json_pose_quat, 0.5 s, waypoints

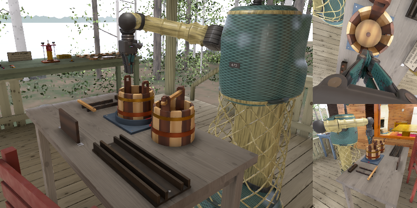R 608 -343 1029, 0 0 -100, 100 -5 0, 0. Base. Camera 1326 688 1271, -63 -71 -32, -75 66 1
{"arm": {"position": [0.608, -0.343, 1.029], "rotation": [0.001, 0.724, 0.690, -0.001], "gripper": 0.000}, "base": [0.000, 0.000, 0.000]}

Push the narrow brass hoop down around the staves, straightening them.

{"arm": {"position": [0.610, -0.340, 1.019]}}
